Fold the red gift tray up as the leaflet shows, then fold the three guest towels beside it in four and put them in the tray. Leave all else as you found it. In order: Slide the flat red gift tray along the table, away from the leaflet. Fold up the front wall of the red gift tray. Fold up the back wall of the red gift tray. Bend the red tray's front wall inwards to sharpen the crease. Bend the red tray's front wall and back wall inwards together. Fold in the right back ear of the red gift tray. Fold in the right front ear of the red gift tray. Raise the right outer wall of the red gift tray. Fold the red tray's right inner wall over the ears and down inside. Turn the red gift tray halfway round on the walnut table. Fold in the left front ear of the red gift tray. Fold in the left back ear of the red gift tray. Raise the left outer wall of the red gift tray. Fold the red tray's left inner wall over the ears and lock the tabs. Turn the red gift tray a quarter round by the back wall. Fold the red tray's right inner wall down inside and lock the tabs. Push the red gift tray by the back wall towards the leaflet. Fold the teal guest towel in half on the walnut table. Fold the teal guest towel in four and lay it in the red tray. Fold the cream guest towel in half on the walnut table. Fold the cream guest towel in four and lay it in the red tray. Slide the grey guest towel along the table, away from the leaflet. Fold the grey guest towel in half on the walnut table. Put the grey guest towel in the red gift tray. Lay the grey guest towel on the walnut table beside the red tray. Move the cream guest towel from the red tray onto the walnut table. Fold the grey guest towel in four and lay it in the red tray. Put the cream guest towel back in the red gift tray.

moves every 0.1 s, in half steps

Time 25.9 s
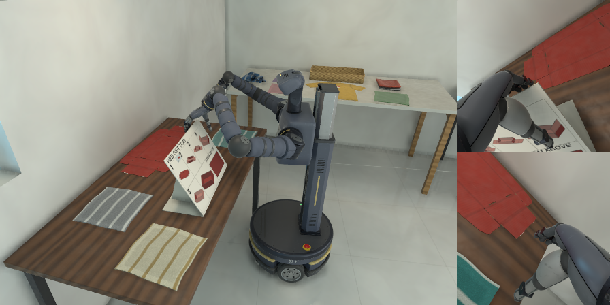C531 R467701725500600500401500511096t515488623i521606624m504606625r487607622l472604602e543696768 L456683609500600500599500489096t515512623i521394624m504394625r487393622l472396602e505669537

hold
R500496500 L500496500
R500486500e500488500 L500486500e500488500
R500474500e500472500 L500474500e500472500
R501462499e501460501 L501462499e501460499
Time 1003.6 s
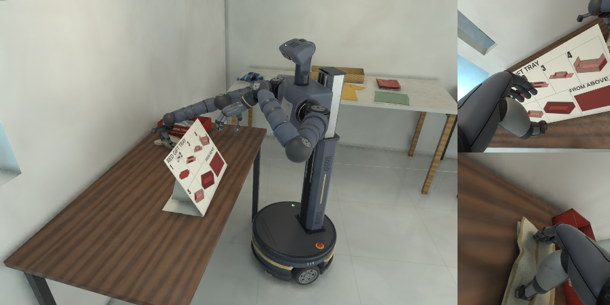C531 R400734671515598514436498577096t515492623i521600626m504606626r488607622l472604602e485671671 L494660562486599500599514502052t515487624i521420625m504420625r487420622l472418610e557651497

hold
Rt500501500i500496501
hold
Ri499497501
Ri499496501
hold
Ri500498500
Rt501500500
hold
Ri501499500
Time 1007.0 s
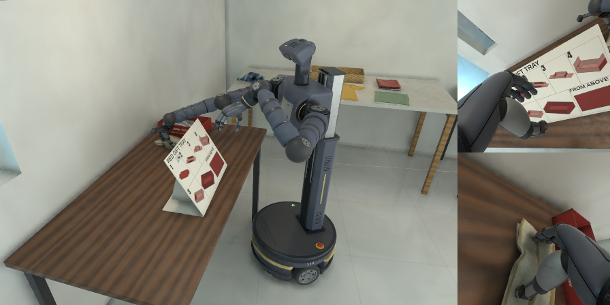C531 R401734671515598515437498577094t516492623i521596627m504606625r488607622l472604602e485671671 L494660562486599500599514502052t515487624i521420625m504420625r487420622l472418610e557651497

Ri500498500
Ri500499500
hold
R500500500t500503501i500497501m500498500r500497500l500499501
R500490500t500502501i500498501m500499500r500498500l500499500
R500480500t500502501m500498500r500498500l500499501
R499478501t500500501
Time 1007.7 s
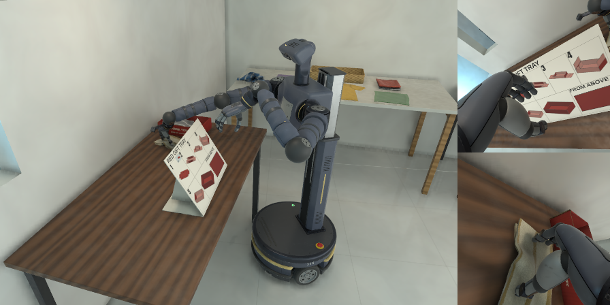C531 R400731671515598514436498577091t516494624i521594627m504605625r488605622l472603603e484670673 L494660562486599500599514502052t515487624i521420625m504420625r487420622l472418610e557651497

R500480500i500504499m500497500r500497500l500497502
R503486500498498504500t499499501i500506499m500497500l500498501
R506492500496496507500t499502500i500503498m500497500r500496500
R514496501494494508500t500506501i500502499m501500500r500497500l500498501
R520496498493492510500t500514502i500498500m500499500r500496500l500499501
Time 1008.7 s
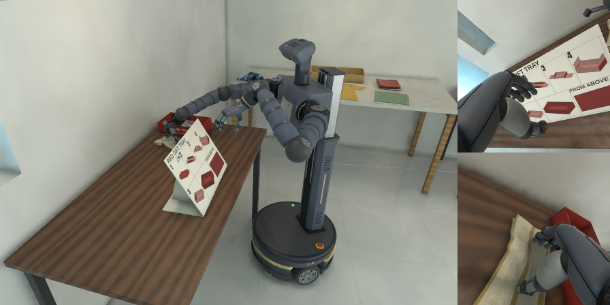C531 R409728669499600505428495570079t515499624i521592626m504594625r488593622l473591609e487669702 L494660562486599500599514502052t515487624i521420625m504420625r487420622l472418610e557651497

R518502499493494507500t500504500i500498500m500495500r500497500l499501500
R516514499497496503500t500504500i500498500m500499500
R513524499500496500500t501512501i500493501m500498500r500498500
R507526499t500502500i500499500m500499500
R503520500t500509500i500496500m500496500
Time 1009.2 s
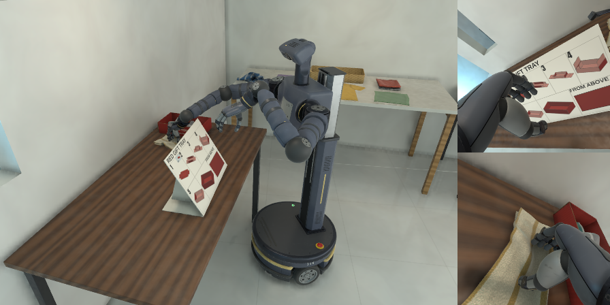C531 R412732669497600503426495567067t515507625i521588626m504590625r488591622l472592608e489671708 L494660562486599500599514502052t515487624i521420625m504420625r487420622l472418610e557651497

R503516500t500496499i500502499m500499500
R503512500
R500510500t500494500
R500510500t499494500
R500508500500498500500
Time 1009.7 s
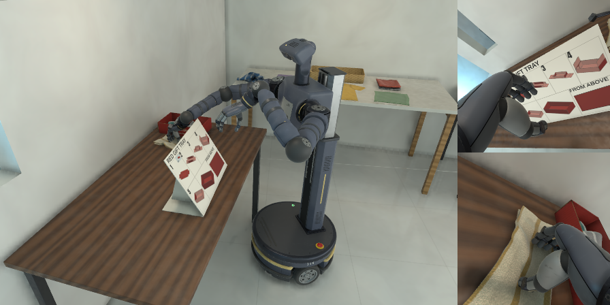C531 R412734669497600503426496567068t515506625i521589625m504589625r488591622l472592608e489672707 L494660562486599500599514502052t515487624i521420625m504420625r487420622l472418610e557651497

Rt500494499
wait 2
R501508499t500495500m500501500
hold
Rt500497501i500499501m500499500r500498500l500498501
R501508499500500500500t500498500
Rt500505500i500497500r500493500l500494501
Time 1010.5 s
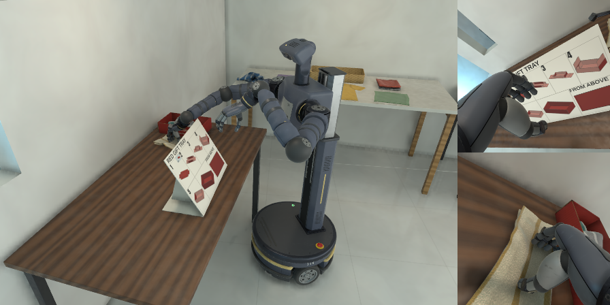C531 R412734669497600502426496567070t515504625i521588626m504589625r488589622l472590609e489672708 L494660562486599500599514502052t515487624i521420625m504420625r487420622l472418610e557651497

Rt501515500i500492500m500496500
Rt502526498i500487499m500494499
Rt502530496i500485499m500492499r500497500l500498500
Rt502522496i500488498m500491499r500494500l500493500
Rt500508498i500491499m500490500r500489500l500489500
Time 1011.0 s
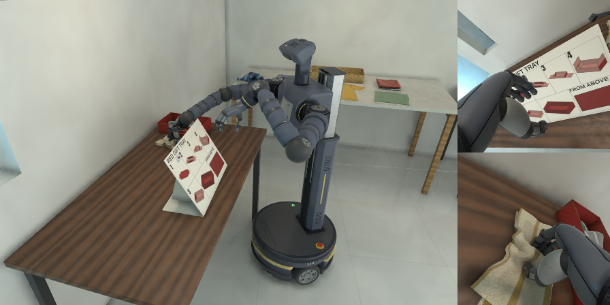C531 R412734669497600502426496567028t516533621i521572624m504579624r488580622l472581610e489673708 L494660562486599500599514502052t515487624i521420625m504420625r487420622l472418610e557651497

Rt500499501m500492500r500489500l500489500
Rt499495502r500491500l500492500
Rt499494502i500500501m500498501r500496500l500497500
Rt499489502i500506501m500503501r499504500l500504500
Rt499483502i500511501m500507501r500511500l500509500
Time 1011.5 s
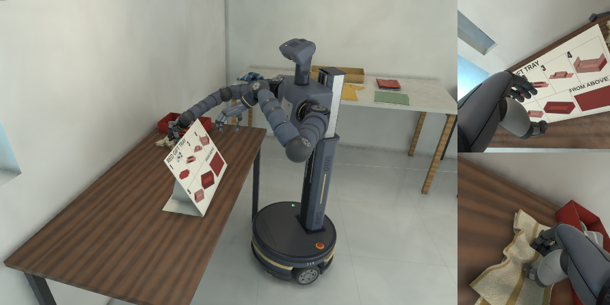C531 R412734669496600503426495567030t516528623i521571625m504575625r488573622l472575610e489672708 L494660562486599500599514502052t515487624i521420625m504420625r487420622l472418610e557651497

Rt499482502i500512501m500508501r500512500l501509500
Rt499484501i500510500m500507500l500508500
Rt500486501i500507500m500505500r500503500
Rt500488500i500505500
Rt500490500
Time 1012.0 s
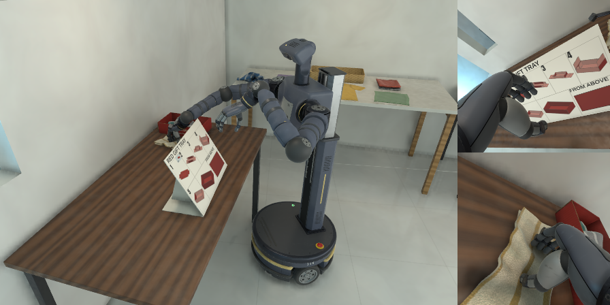C531 R412734669496600502426496567058t515511624i521584626m504584625r488582622l472585610e489672708 L494660562486599500599514502052t515487624i521420625m504420625r487420622l472418610e557651497

Rt500499500i500501500r500497500l500498500
Rt501514499i500494500m500497500r500496500l500496500
Rt502526496i500488499m500494499
Rt503533493i500484498m500492499
Rt502526494i500486498m500491499r500496500l500496500
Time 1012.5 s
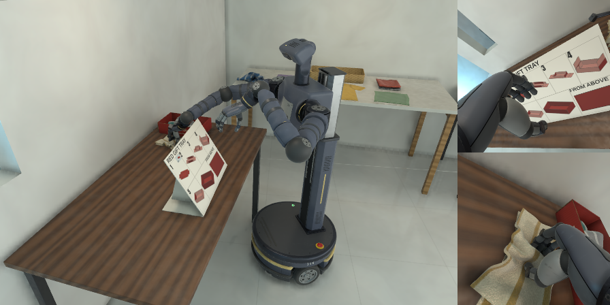C531 R412734669497600502426496567023t517537620i521572624m504577624r488578622l472580610e489673708 L494660562486599500599514502052t515487624i521420625m504420625r487420622l472418610e557651497

Rt500510499i500492499m500493500r500493500l500493500
Rt499498502i500497500m500494500r500492500l500492500
Rt499495502r500493500l500493500
Rt499492502i500500501m500498500r500498500l500498500
Rt499485503i500504501m500502501r500503500l500504500
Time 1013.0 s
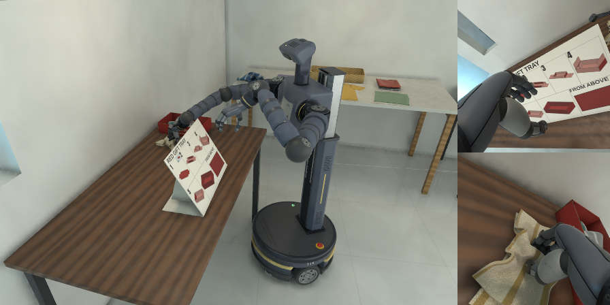C531 R412734669496600503426495567019t516536621i521569625m504572624r488570622l472571610e489673708 L494660562486599500599514502052t515487624i521420625m504420625r487420622l472418610e557651497

Rt499481503i500507501m500504501r500506500l500507500
Rt499482503m500504501
Rt499485502i500506500m500504501r500503500
Rt500488501i500505500
R501508501t500489501
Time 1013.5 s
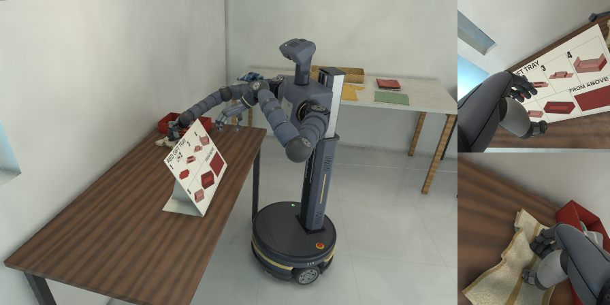C531 R412734669496600502426496567043t515519624i521577625m504576625r488576622l472578610e489672708 L494660562486599500599514502052t515487624i521420625m504420625r487420622l472418610e557651497

Rt500496501i500502500r500498500l500498500
Rt500507500i500497500m500498500r500495500l500495500
Rt501517497i500492499m500495499
Rt502526494i500487498m500493498
Rt502525493i500488498m500493498r500498500l500498500
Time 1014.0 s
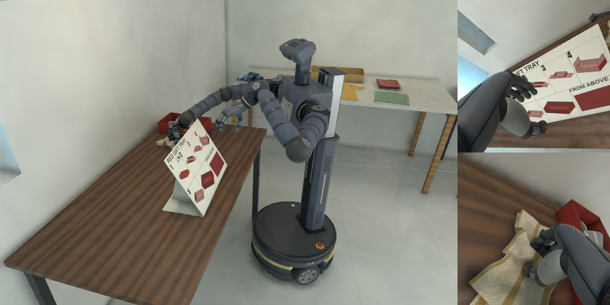C531 R412734669497600502426496567019t516536621i521568624m504572624r488571622l472573610e489672708 L494660562486599500599514502052t515487624i521420625m504420625r487420622l472418610e557651497

Rt501512497m500495499r500497500l500496500
Rt500500501i500497500m500496500r500495500l500495500
Rt500496502i500498500m500497501
Rt499495502i500499500r500496500l500497500
Rt499494502l500497500
Rt499494502i500500501m500499500r500498500
Rt499494502i500501501
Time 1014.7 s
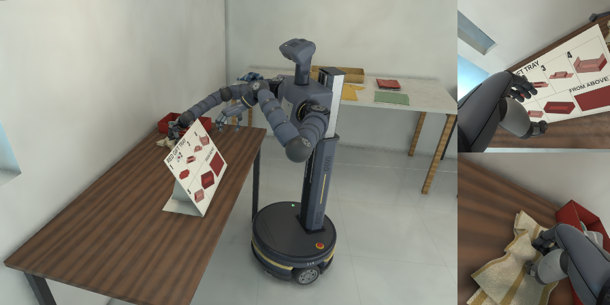C531 R412734669496600503426495567017t516535622i521566625m504568625r488565622l472566610e489672708 L494660562486599500599514502052t515487624i521420625m504420625r487420622l472418610e557651497

hold
Rr500498500l501499499
Rt500496501
Rr500499500
R500504500t500494501r500502500l500502500
R500504500500500497500t500496501m500501500r500500499l500501500
Rt500501500i500498500m500499500
R501504499t500506499i500496499r500499500l500499500
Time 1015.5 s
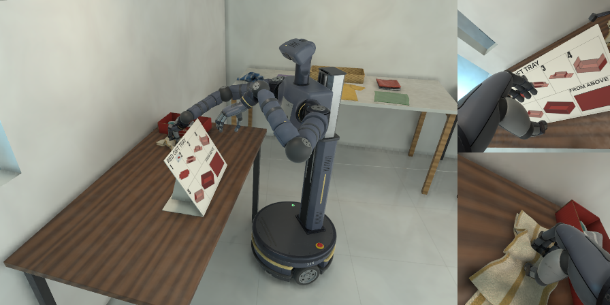C531 R412734669497600503426496567020t515532623i521566625m504568625r488563621l473566609e489672707 L494660562486599500599514502052t515487624i521420625m504420625r487420622l472418610e557651497

Rm500498500
R500504500
R500502500r500499500
Rt501503500i500497500m500498500l500499500
hold
Rt501504499r500499500
R500502500i500496499m500497499r500498500l500498500
Rt500505499
R500500500r500498500
hold
R500498500
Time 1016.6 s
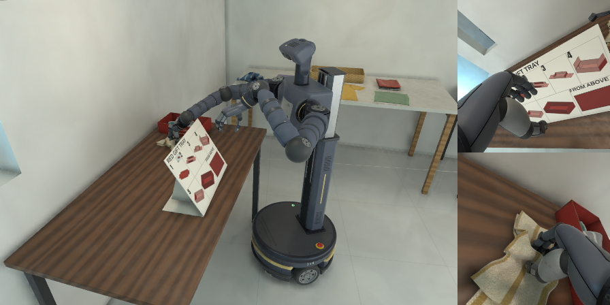C531 R412734669497600503426496567013t515536623i521563625m504565624r488561622l473562609e489672707 L494660562486599500599514502052t515487624i521420625m504420625r487420622l472418610e557651497

R500494500i500496499
R499488501r500499500l500499500
R499482501m500498500
R500478500
R501474499r500499500
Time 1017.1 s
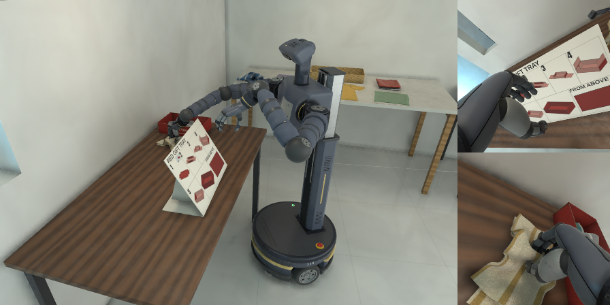C531 R412730669497600503426496567012t515536623i521563625m504564625r488561622l473561609e489671708 L494660562486599500599514502052t515487624i521420625m504420625r487420622l472418610e557651497

R500470500t501505499r500498500
R500466500e498476507
R500466500e498480504
R500470500t500505498i499496499l500499500e500488503
R500482500m500498500e501490504
